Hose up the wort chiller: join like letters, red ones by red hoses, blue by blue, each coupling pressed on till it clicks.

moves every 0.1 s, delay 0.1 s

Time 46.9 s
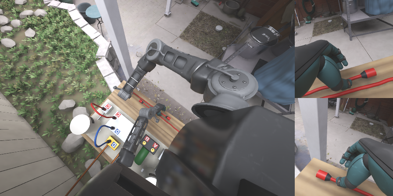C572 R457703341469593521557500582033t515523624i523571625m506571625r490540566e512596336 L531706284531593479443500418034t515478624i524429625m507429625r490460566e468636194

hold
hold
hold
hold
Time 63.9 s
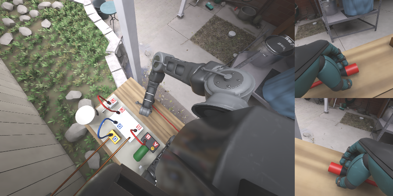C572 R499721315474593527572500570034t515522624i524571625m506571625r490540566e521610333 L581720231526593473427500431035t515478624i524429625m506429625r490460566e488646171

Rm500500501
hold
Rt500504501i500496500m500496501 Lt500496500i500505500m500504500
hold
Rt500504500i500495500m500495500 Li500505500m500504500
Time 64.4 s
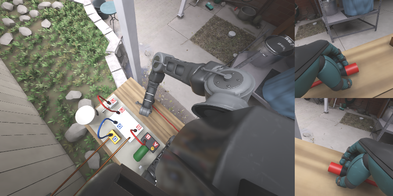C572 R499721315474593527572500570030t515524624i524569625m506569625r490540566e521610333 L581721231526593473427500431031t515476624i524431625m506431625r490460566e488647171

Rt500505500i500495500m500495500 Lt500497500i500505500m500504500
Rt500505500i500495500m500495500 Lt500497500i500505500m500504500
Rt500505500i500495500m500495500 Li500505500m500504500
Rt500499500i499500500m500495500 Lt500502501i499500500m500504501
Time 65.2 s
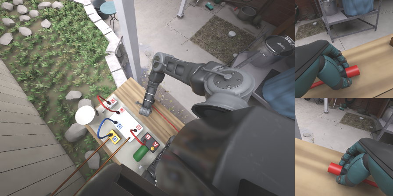C572 R499721315474593527572500570021t515526625i523564625m507560625r490540566e521610333 L581721231526593473427500431023t515475624i523436626m506440625r490460566e488647171

Rt504534487i498484495m499488493r500500497 Lm500505500
Rt504535485i497482494m499485492r500500497 Lt501487497i500506498m500504497r500500499
Rt503530487i497483494m499486493r500500497 Lt502473492i499513496m499509495r500500497
Rt504531487i497482494r500500497 Lt504465486i498516494m499514492
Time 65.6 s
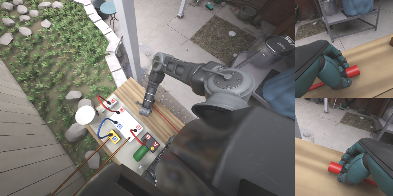C572 R499721315473593527572500570016t515531624i523564625m507560625r490540563e521610333 L581721231526593473427500431018t515473624i524438625m506442625r490460565e488646171

R500498500t504532486i498481493m498485493r500500497 L500497501t502474491i498512496m499512494r500500497
R501494499r500500497 L499494501r500500497
R502490498t504530488i498483494m500487494r500501497 L499490502t502479493i498511496m499511495
R502488498t503523491i498486495m501490495r500501497 L498488503r500500497
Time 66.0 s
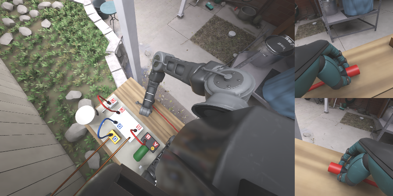C572 R499718314473593527571500570015t515531624i524563625m505559625r490541558e522609334 L581718231526593473427500431016t515471624i524438625m506442625r490460561e487646170

R502492499 L498492503
Rr500501499 L499497502r500499497
hold
hold
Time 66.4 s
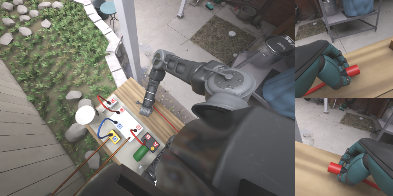C572 R499716314473593527572500570016t515530624i524563625m506559625r490542556e522608335 L581716232526593473427500431017t516471624i524438625m506442625r490459557e486646170

R500498499r500501499 L500498501r500499499
R500493499e499493499 L500492501e499492501
R500485500e499484499 L499485500e499484501
R500478500e499478500 L500479500e499479500
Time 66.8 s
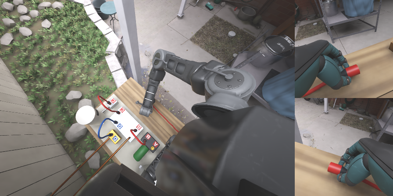C572 R499716314474593527572500570016t515530624i524563625m506559625r490543555e522608335 L580716232526593473427500431017t515471624i524438625m506442625r490458556e486646170

R500474500e500476502 L500474500e499479499
R500475500e501477502 L500474500e499479499
R500478500e500479500 L500479500r500499499e500479499
R500480500e500480500 L500480500e500479500
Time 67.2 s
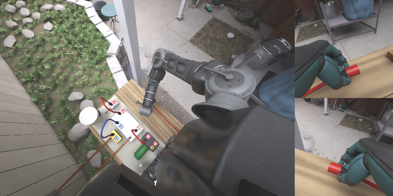C572 R499714314473593527572500570016t515530624i524563625m506559625r490543555e522607335 L580715232526593473427500431017t515471624i524438625m506442625r490458556e486646170

R500480500e500480500 L500479500e500479500
R500479501e500480500 L500479500e500479500
R500480501e500480500 L500481500e500479500
R500483500e499481498 L500483500e501480501
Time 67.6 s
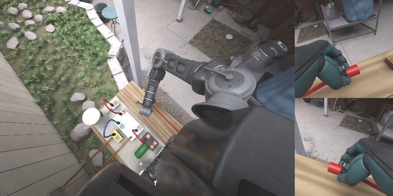C572 R499714314473593527572500570016t515530624i524563625m506559625r490543555e522608335 L580715232526593473427500431017t515471624i524438625m506442625r490457555e486647170

R500489499e499486497 L500488500e501482501
Le501491501
R500499500
hold
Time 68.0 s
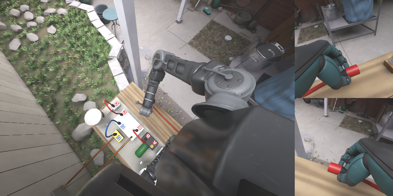C572 R499717314473593527572500570016t515530624i524563625m506559625r490543555e522608334 L580717232526593473427500431017t515471624i524438625m506442625r490457555e486646171

hold
hold
R501502496497503499500 L498502499503497502500
R502503492493505498500 L496503498506494504500
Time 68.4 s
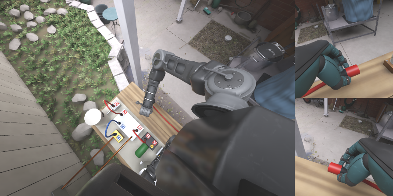C572 R500717313474593526573501569016t515530624i524563625m506559625r490543555e522608335 L580717232525594475429501430017t515471624i524438625m506442625r490457555e486646169

R502502489489507497500 L496501492509491506500
R501499487486508496500t502523492i497486495m500491496 L496498488511488508500
R499496484484509496500 L496496483511487509500t501477492i498512496
R498494480484509496500 L495494480510487510500
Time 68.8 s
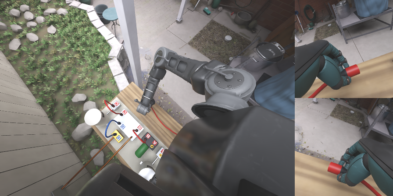C572 R500717307481598509581510558016t515530624i524563625m507559625r490543555e525606338 L578717228518598492441504420017t515471624i524438625m506442625r490457555e492646151

R498492477484509496500 L494492479509487510500t502474490i498514495m499513493
R499492474484510496500 L494491478508487511500t502471488i497516494m499514492
R500491471484510496500 L493491477506487512500t503469487m499515492
R501491468484509497500 L492490476505487512500
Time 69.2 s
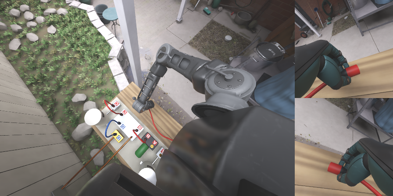C572 R500713295487598488589517543016t515530624i524563625m507559625r490543555e528605340 L574713219502600506457506410016t515471624i523438625m507442624r490457555e504639130

R501491466484509497500 L490491477505487512500e522479468
R501491465484509496500 L489491477504487513500e518481475
R501492464484509497500 L488492478503487514500e516484482
R502493463483509497500 L488493480502487514500e514487487
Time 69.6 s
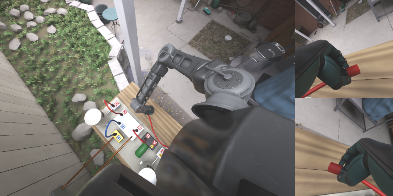C572 R500710281488594469594521528016t515530624i524563625m507559625r490543555e530606340 L570710210485598510472505404016t516471624i523438625m508442624r490457555e511632120

R503494462483508497500 L487494482501487515500e513491492
R503496462484508497500 L486495483501488515500t501472489i498515494m497513493
R504497462484508497500 L486496485500489515500t501471488m497514493
R505498463484508497500 L485498487499489516500t501472489m498513493
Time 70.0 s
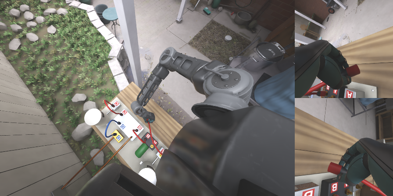C572 R502707261487583446598521508016t515530624i524563625m507559625r490543555e533612337 L562707201460592505492502400016t515471624i523438625m506442624r490457555e518627116

R506499464484508497500 L484500490499490517500t501477492i499512496m500510495
R506501465484508497500 L482501491499490517500t502474490i498514495m500512494
R506502466485508497500 L481502493498491516500t501479493i499511496m499510495
R507503467485508497500 L481504495497492516500t501477492i498512496m499511495
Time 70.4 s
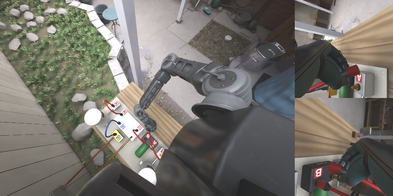C572 R504707247484571431598516494016t515530624i524563625m507559625r490543555e536617334 L554706197441581498505501400016t515471624i523438625m507442624r490457555e522627118

R507503469485507498500t503527490i497483494m499489495 L481505497497492517500t501479493i498511496m499510495
R507504470486507498500t502525491i498484494m499490495 L481505499497492517500t501477492i498512496
R507505471486507497500t502523492i498485495m499491496 L480506502497493517500t502474490i498514495m499512494
R507506473486507497500t503527490i498484494m499490495 L478507503497494518500t502471488i498515494m499514493
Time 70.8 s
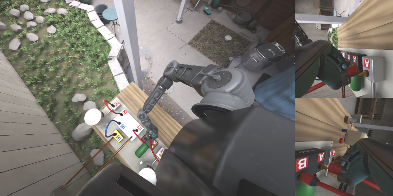C572 R507708233478555420597509480016t515530624i524563625m506559625r490543555e540624329 L545708196424563486517499401016t515471624i523438625m506442624r490457555e527629124

R508506475486506498500t503530488i497482493m499488494 L478507505497495518500t503469488i497516494
R508506476487506498500t504533486i497480492m499487493 L478507506497495517500t503467487i497519493m500516493
R505506477491504499500 L477506505497496512500
R503505480495502499500 L478506504498498506500
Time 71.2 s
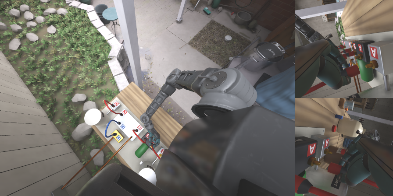C572 R510710220472538412595500470015t515530624i525562625m505559624r490543555e546633319 L534710198411540477525501403016t515471624i523439625m506443625r490457555e531634136

R500503488t504530488i496482493m500489495 L485504502t502470488i498516494m499514493
Rt503527490i496484494m500490496 L495501500500500501500t501476492i498512496m499511495
R501500500t503524492i497486495m500492497
hold
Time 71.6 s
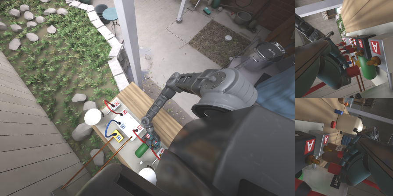C572 R510711217471537412595499469016t515530624i523562625m506559625r490543555e546635317 L530711198410537476526501403016t515472624i524439625m507443625r490457555e529634136

L500500500
hold
hold
hold
R500502499504500501500 L499501502499500497500
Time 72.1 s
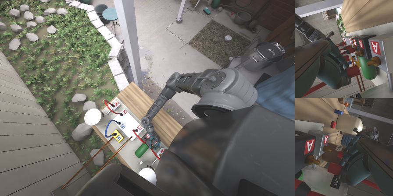C572 R510711217471537412595499469016t515530625i523562625m506559625r490543555e546635317 L530711198410537476526501403016t515472624i524439625m507443625r490457555e529634136

R501505498508500502500 L498503503498500494500
R500506498509501502500 L498505503499500494500
R501507499507500502500 L498507502499500495500
R501509499505500501500 L498509502499500496500
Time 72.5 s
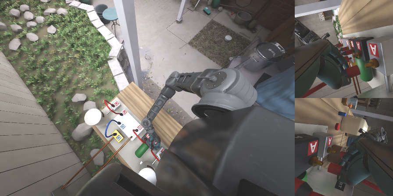C572 R510713216470545416595505469016t515530625i523562625m506559625r490543555e545634318 L530713199413543476526497403016t515472624i524439625m507443625r490457555e529634135

R500511499504500500500 L499511501499500497500
R500512499 L499511500
R500511500 L500511500
R500509500 L500510500t502472490i498514495m498513494
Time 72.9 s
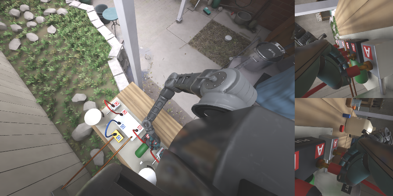C572 R510718216470549418595507469016t515530625i523562625m506559625r490543555e543634316 L529718200415546475526495404016t515472624i524439625m507443625r490457555e528635136

R500507500t502526491i498484494 L501507501t502474491i498513495m498512494
Rt502524491i498485494 L500504500t503470489i498515494m499513493
Rt503527490i497484494m500491496 Lt504467487i497516493m500515492
Rt505531488i497482493m500489495 Lt505466486i497517493
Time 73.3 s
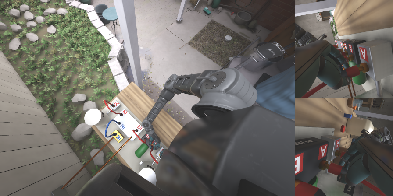C572 R510720216470549418595506469016t513530624i523562625m506559625r490543555e543636314 L529720200415546475526496404016t514472624i524440625m506443625r490457555e529636138

Rt505534486i497481492m500487494
hold
Rm499488494
R499503501t507540480i498478490m498485492 L500503499t506459481i497519492m498518490
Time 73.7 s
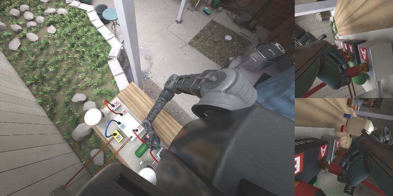C572 R510720216470549418595506469015t513530625i522562625m507559625r490543555e543636314 L529720200415546475526496404016t514472624i524440625m507443625r490457555e529636138

R499507502500500500500t507544477i498476489m498483491 L500507498501500500500t507455477i496521490m498521488
R499511502499500498500t508544476i498475488m499482490 L500511497503500500500t508455476i495522490
R499513503499500496500m502481489 L499511497504500500500
R497513502500500496500 L498510496504500501500
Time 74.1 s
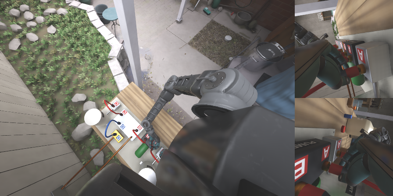C572 R510722216472547417595502470015t512530624i523561624m507559624r490543555e543637312 L530722200414546477526500403014t511471624i528442624m504443625r490457555e529636141

R496516503501501497500t509545475i497479491 L498511495503500501500t510455476i492519491m501522487
R496513502500501497500 L498511494502500500500
R497511501 L497510493
Lt513455477i500521491m501523487
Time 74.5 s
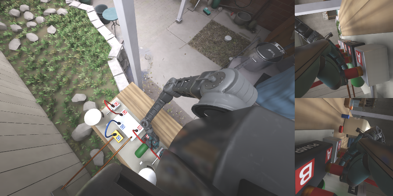C572 R510724217474547416595497469014t508532623i524562624m502559624r490543555e542638309 L530724200414546479526505403015t508471623i518441624m504442625r490457555e529637143

R499507499503500504500 L497503496496500498500
R500503498504500506500 L496500498493500498500
R501500498504501506500 L496499499494500498500
R501498497503500505500 L497497499496500499500
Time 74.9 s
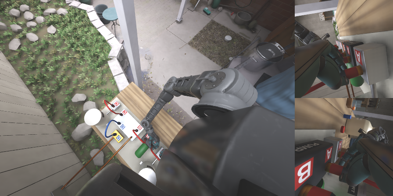C572 R510724217471549418595504469014t511531624i524562625m503558624r490543555e543637312 L530723200415546476526498403015t511472624i517441624m505443625r490457555e529637141

R501497497501500503500 L497496500497500499500
R501497497500500502500 L497496500
R501497498 L498496500t507454475i502522490m499520488
hold
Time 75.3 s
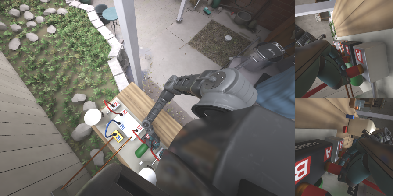C572 R510723217470549418595507469014t513531624i525562625m503557623r490543555e543636313 L530723200415547475525495403015t514472624i521441625m506444625r490457555e529636140

hold
Rt506545475m502483491
hold
hold
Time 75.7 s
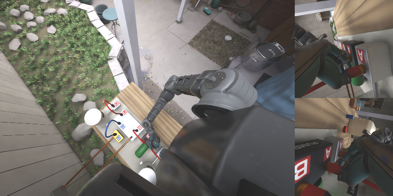C572 R510723217470549418595507469013t513531624i525562625m503557624r490543555e543636313 L529722200415547475526496403014t516472624i530443624m508444625r490457555e529636140

Rt508547473i495475490m502480489
Rt508545476i495477491m502481490r500500501 Lt501470489i492515494m498512494
Rt505528488i499488496m502492495r500499504 Lt500495499i498502499m500502499
Rt501501498i502505499m501510500r500497507 Lt500502500i501498500m500498500
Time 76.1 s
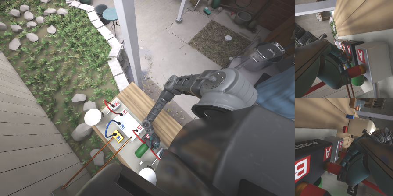C572 R510723217470549418595507469014t516530624i523562625m506557624r490543557e543636313 L529722200415547475526496403016t516473625i529442625m508443625r490457555e529636140

Rt499487500i500514500m500519501r500499506 Lt500503500i502497500m500497500
Rt499485500i500514500m500520501r500499506 Lt499505499i501493500m500490499r500501502
Rt499486501m500511501r500500504 Lt499514499i498482500m499481500r500501505
Rt500495500i500502500m500503500 Lt499509500i495483500m499484500r500502507
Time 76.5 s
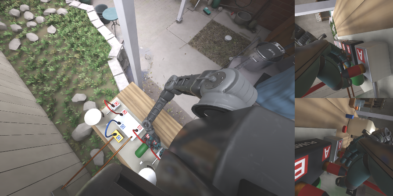C572 R510723216470548418595507469045t515517624i524577625m506577625r490540565e543636313 L529722200415546475526495403033t515480624i530432625m508432625r490458558e529636140

Rt501500500m500499500r500500501 Lt500503500i496491500m499491500r500502506
Rt500502500 Li496499500m499498500r500501505
hold
R500498503t500501500 L503499501r500500502
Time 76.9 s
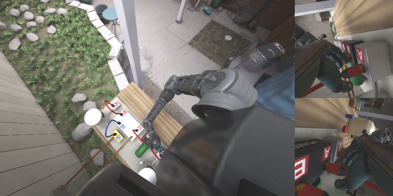C572 R510723216470548418595507469044t515517624i524576625m506577625r490540566e544636313 L529722200415546475526495403045t515483624i525423625m507423625r490460565e529636140

R503494509 L509494503499502497500
R507490517 L517489505498504493500
R509486522 L522486505497506489500
R510482525 L524484506497508485500
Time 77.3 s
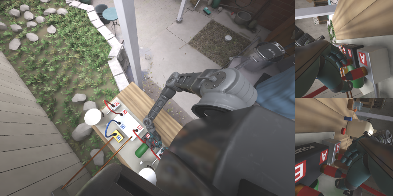C572 R512719221470549418595507469044t515517624i524576625m506577625r490540566e545634317 L535719201418552478521492403045t515483624i524424625m506423625r490460566e529635137

R511481525e511482526 L522483507497508484500
R510481524 L521483506497508485500
R508483521 L518485506497507487500
R507487515 L513489503498505490500
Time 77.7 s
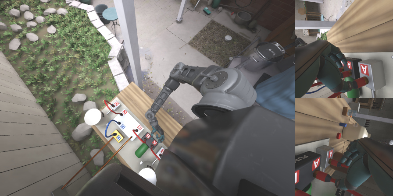C572 R517711232469549418595507469044t515517624i524576625m506577625r490540566e551627328 L545713204429569484506483402045t515483624i524424625m506423625r490460566e528631127

R504493507 L506495501
L502499500500501499500
hold
hold
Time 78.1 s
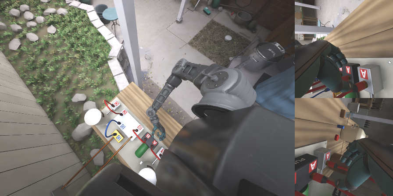C572 R518708235470549418595507469044t515517624i524576625m506577625r490540566e553623332 L547711205433573485502482402045t515483624i524424625m506423625r490460566e528629124

hold
hold
hold
hold
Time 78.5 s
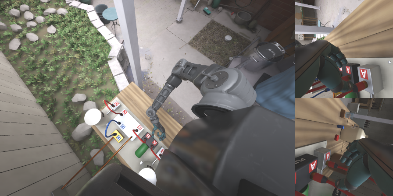C572 R518708235470548418595507469044t515517624i524576625m506577625r490540566e553624332 L547711205433573485502482402045t515483624i524424625m506423625r490460566e528629124

hold
hold
hold
hold
